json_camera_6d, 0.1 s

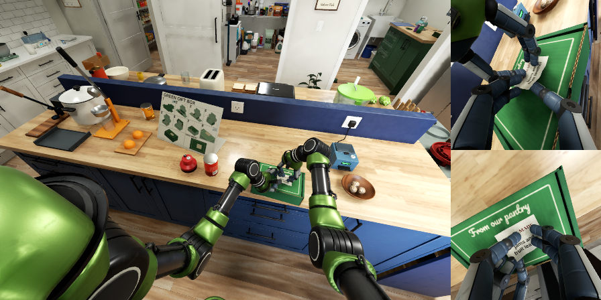R 294 126 880, 3 71 71, 77 44 -47, 14, tips 0 -17 146, 12 15 147, -12 15 147. L 245 134 866, 70 -3 71, 5 100 -1, 14, tips 0 16 146, 12 -15 146, -12 -14 146. Base. Head 25 45. Camera 1718, 0 -71 -71
{"right": {"position": [0.294, 0.126, 0.880], "rotation": [0.640, -0.556, 0.531, 0.768, 0.435, -0.470], "gripper": 0.014, "thumb": [0.000, -0.017, 0.146], "index": [0.012, 0.015, 0.147], "middle": [-0.012, 0.015, 0.147]}, "left": {"position": [0.245, 0.134, 0.866], "rotation": [0.708, -0.045, -0.705, 0.051, 0.999, -0.013], "gripper": 0.014, "thumb": [0.000, 0.016, 0.146], "index": [0.012, -0.015, 0.146], "middle": [-0.012, -0.014, 0.146]}, "base": [0.000, 0.000, 0.000], "head": [0.436, 0.784]}

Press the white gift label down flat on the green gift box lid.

{"right": {"position": [0.295, 0.132, 0.886], "rotation": [0.640, -0.555, 0.532, 0.768, 0.434, -0.471], "gripper": 0.014, "thumb": [0.000, -0.016, 0.146], "index": [0.012, 0.015, 0.147], "middle": [-0.012, 0.015, 0.146]}, "left": {"position": [0.245, 0.134, 0.866], "rotation": [0.707, -0.045, -0.705, 0.051, 0.999, -0.013], "gripper": 0.013, "thumb": [0.000, 0.016, 0.145], "index": [0.012, -0.015, 0.147], "middle": [-0.012, -0.015, 0.146]}, "base": [0.000, 0.000, 0.000], "head": [0.434, 0.785]}
